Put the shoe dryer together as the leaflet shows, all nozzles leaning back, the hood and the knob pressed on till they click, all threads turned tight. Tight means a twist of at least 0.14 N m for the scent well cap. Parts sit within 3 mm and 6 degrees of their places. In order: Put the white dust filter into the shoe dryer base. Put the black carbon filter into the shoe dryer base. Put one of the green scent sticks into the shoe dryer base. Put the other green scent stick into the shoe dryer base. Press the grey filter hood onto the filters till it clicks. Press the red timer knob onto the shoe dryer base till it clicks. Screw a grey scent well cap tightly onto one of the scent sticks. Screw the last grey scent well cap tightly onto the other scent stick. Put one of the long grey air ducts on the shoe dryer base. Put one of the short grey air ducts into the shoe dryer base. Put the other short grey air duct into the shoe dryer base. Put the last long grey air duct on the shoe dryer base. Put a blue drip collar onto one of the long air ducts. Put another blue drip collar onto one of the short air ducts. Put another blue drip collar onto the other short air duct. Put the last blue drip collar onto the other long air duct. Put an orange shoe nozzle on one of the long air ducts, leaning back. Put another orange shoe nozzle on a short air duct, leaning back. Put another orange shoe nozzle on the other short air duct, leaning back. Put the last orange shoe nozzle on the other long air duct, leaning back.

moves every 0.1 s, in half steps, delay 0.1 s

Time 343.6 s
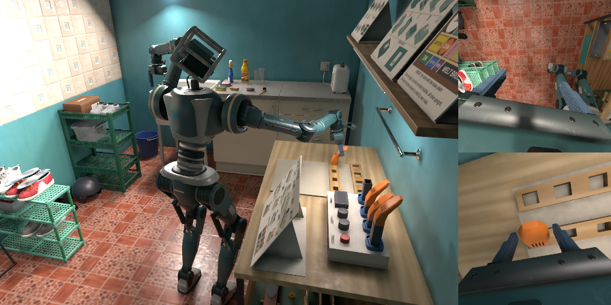C525 R655693648529596493475501403071e588637596 L395616738500600499587499450110e444549683

R500508500
hold
hold
R500498500500500500460
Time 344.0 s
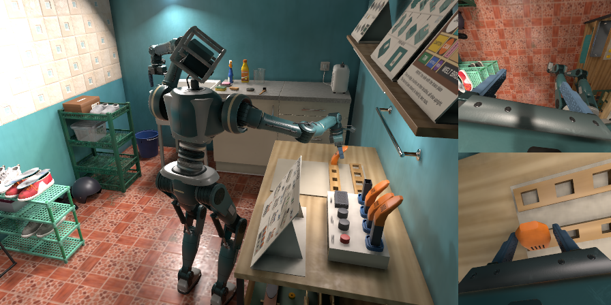C525 R655694648529596493475501403071e588637596 L395616738500600499587499450110e444549683

R500498500500500500460
R500500500500500500460
R500500500500500500460
R500500500500500500490
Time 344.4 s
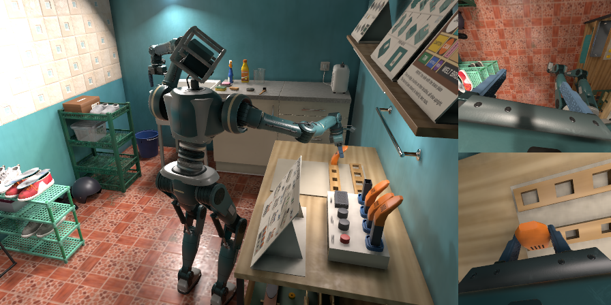C525 R655694648529596493475501403053e588637596 L395616738500600499587499450110e444549683

R500500500500500500490
R500500500500500500490
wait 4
R500484500
R500466500
R500448500
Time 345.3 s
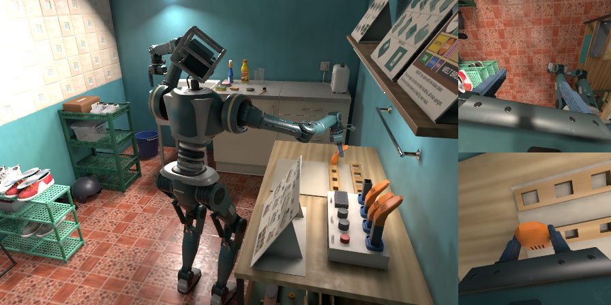C525 R655692648529596493475501403053e588637596 L395616738500600499587499450110e444549683

R499440492
R499440464
R500448430
R500458410498500500500
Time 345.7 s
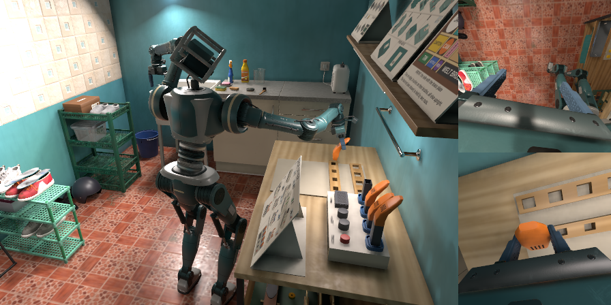C525 R655678640529595493475501403053e590631587 L395616738500600499587499450110e444549683

R500466404498500498500
R500468404
R500466402
R500466402
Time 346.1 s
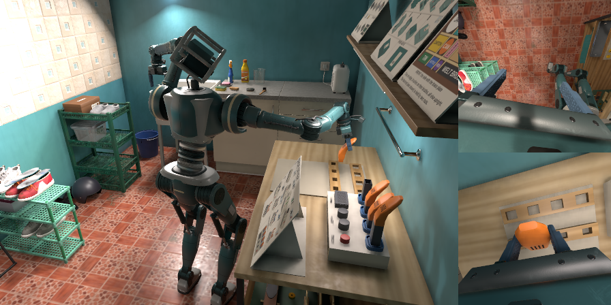C525 R655670618530595493475500403053e587621567 L395616738500600499587499450110e444549683

R500468404500500500500
R500468404500502498500
R500466404
R500466402
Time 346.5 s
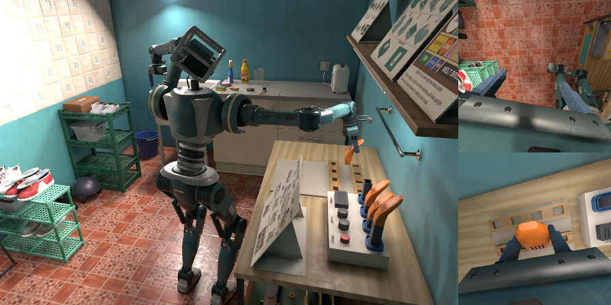C525 R655663597531595492474501403053e580604553 L395616738500600499587499450110e444549683

R500468402498500500500
R502468403498500498500
R502466403
R500466404500500498500
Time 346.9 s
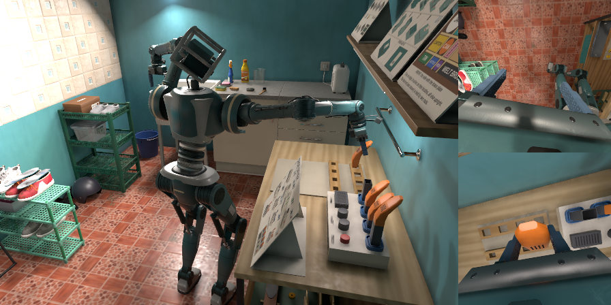C525 R656656578532594492475500403053e574594547 L395616738500600499587499450110e444549683

R500466404
R500468404
R502468403498500498500e474496476
R501472414
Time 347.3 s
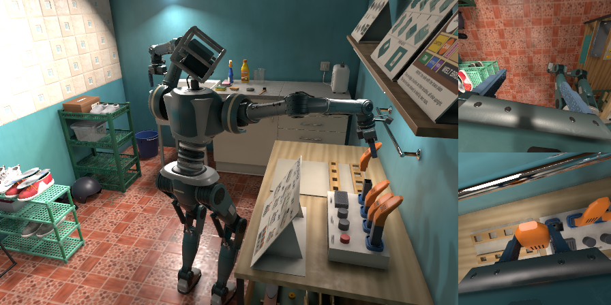C525 R656648554534594491475500403053e565588540 L395616738500600499587499450110e444549683

R499480424500502498500
R500506452
R500530480
R502534498
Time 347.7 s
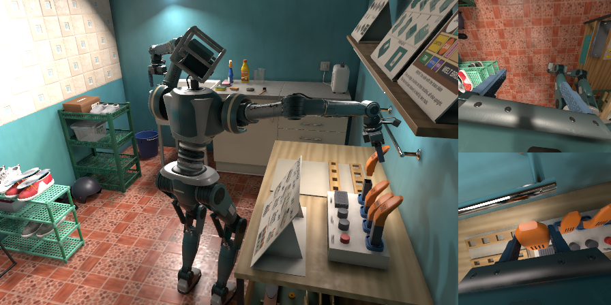C525 R656649542534594491474500403053e563589537 L395616738500600499587499450110e444549683

R500522500
hold
hold
R500500502
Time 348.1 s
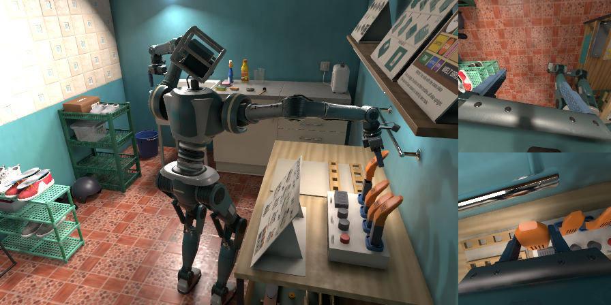C525 R656652542534593491474500403053e563590537 L395616738500600499587499450110e444549683

hold
hold
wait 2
R502504504498498498500
R503508506
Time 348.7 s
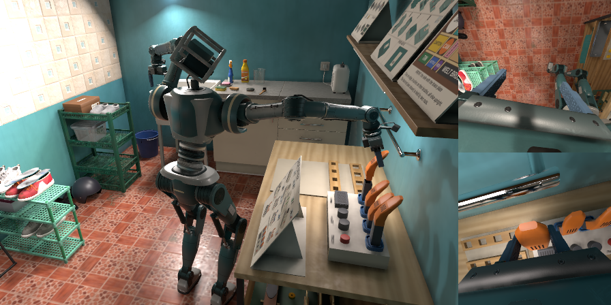C525 R656652543535593491475500403053e563590537 L395616738500600499587499450110e444549683

R500510502
R500510500
R500510500
R500510500
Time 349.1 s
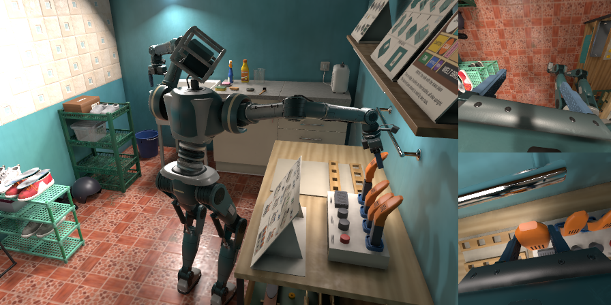C525 R656654543535593490475499403053e563590537 L395616738500600499587499450110e444549683

R500510500
R500512500
R500512500
R500510502
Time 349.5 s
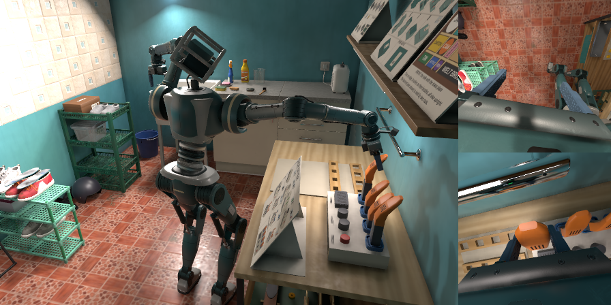C525 R656657543535593490475499403053e564591537 L395616738500600499587499450110e444549683

R500510502
R500510500
R500510498
R500508500
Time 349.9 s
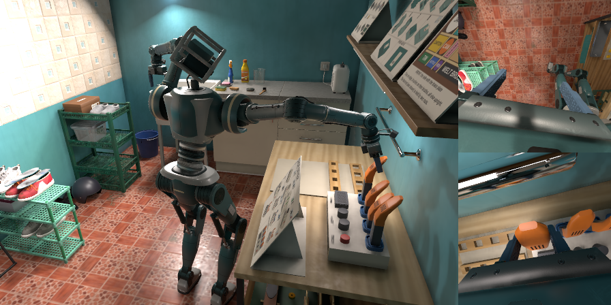C525 R656659543535593490475499403053e564591538 L395616738500600499587499450110e444549683

R500504500
hold
hold
hold
R500498500500500500510
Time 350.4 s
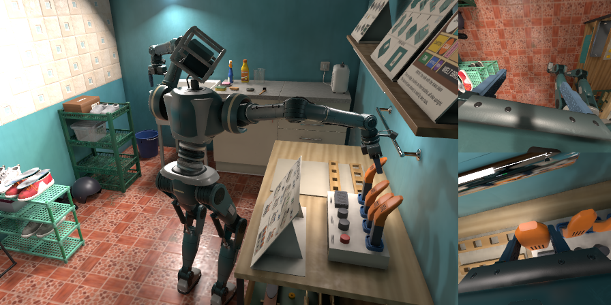C525 R656660543535593490475499403053e564592538 L395616738500600499587499450110e444549683

R500500500500500500509
hold
R500500500
R500490500
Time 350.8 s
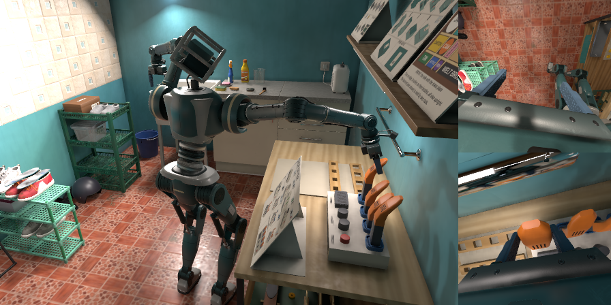C525 R656660543535593490475499403062e564592538 L395616738500600499587499450110e444549683

R500474500
R500450500
R500422500e492486499
R484412503500500502500e481478494
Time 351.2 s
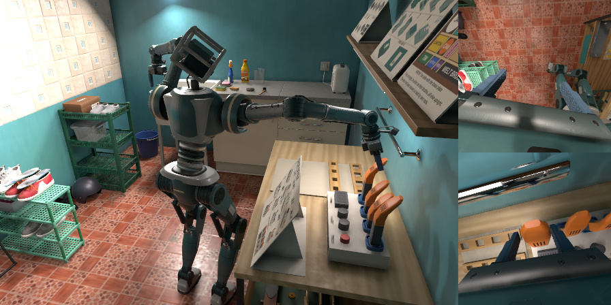C525 R656652543535593490475499403062e563589537 L395616738500600499587499450110e444549683

R457422510502500504500e465468485
R429448518503500508500
R408474524503500510500
R404492526505500510500
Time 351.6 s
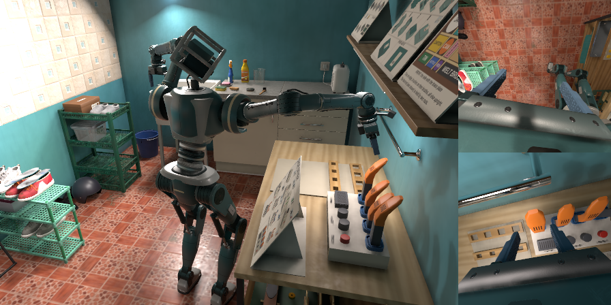C525 R645637546532594491475499403062e552581533 L395616738500600499587499450110e444549683

R414498523505500510500
R435500518503500510500
R457502512
R477502508502500504500
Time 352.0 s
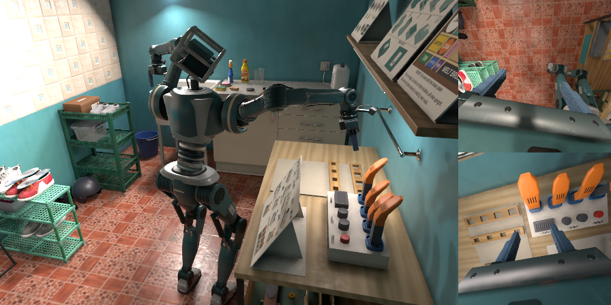C525 R630636550527596493475500403062e543578530 L394616738500600499587499450110e444549683

hold
hold
hold
hold
